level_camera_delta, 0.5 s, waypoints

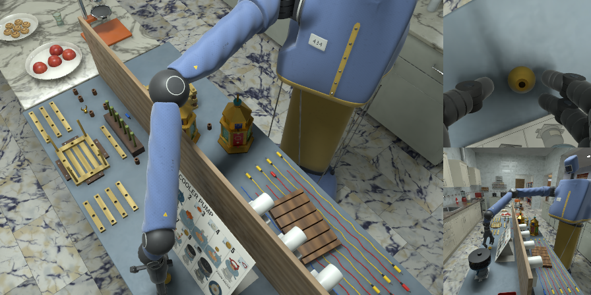R -210 1342 355, 0 100 0, -15 0 99, 54, tips 0 -39 177, 15 37 178, -15 37 178. Base. Camera 2202, 0 83 56, 100 0 0

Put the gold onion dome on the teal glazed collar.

R503540506500500500501t500500500i500501500m500500500 B500500500
